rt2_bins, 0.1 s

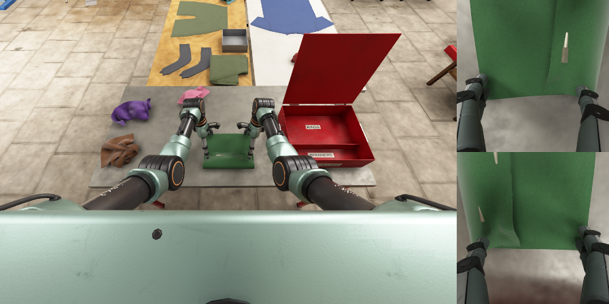R 539 -101 892, -17 15 -97, 99 1 -17, 126, tips 0 -76 145, 12 74 147, -12 74 146. L 539 101 892, -17 -15 -97, -99 2 17, 126, tips 0 75 146, 12 -74 147, -12 -74 146. Base. Head 0 63. Camera 118 0 1637, 45 0 -89, 0 -100 0

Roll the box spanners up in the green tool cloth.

0 128 128 127 128 128 128 0 128 128 128 128 128 128 128 128 128 128 128 127 128 128 128 0 128 128 128 128 128 128 128 128 128 128 128 128 128 128
